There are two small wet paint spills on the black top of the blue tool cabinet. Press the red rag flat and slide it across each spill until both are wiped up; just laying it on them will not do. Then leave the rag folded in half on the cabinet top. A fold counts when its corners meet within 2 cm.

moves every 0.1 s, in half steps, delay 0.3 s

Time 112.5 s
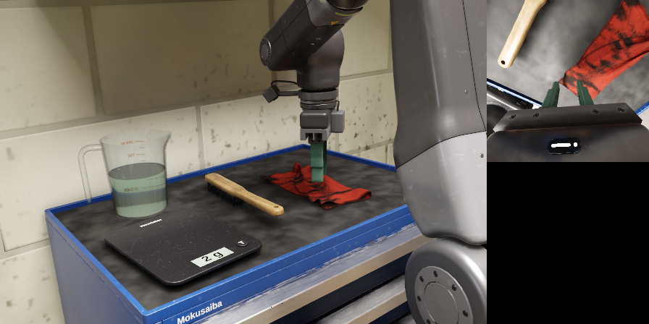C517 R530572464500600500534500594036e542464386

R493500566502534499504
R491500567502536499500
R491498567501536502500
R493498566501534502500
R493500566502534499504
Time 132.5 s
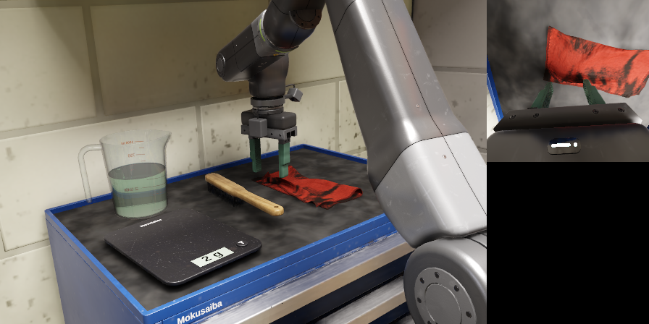C517 R510580494499600500573501432060e528479412

R507526488
R503522495
R501514498500500500500
hold
hold
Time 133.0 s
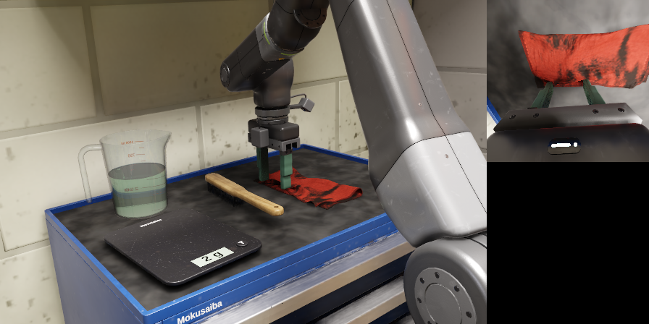C517 R512584490499600501558501419060e529478411

R499506498500500500505
hold
R500506500501498502510
R498506501501496502500
R498506501500496500505
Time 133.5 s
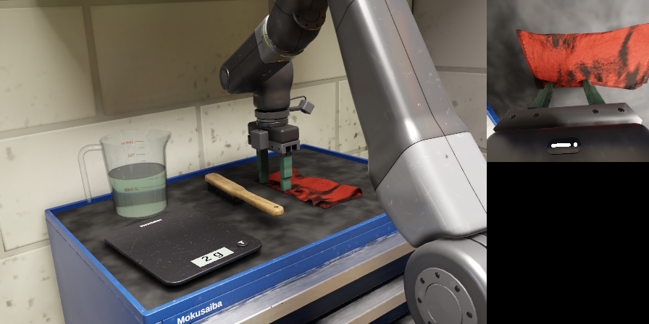C517 R512585490500600501558501418061e528479411

R497506503500494500500
R496506501501494502504
R494506502501494502500
R494506502
R495506504502496501500
